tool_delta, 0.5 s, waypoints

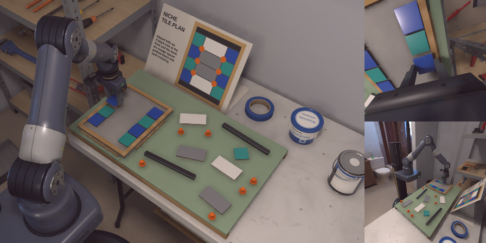R -258 1092 1049, 0 100 1, -79 0 61, 47. Base. Camera 1917, 0 76 65, 100 0 0

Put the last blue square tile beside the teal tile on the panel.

R499498502500500500491 B500500500
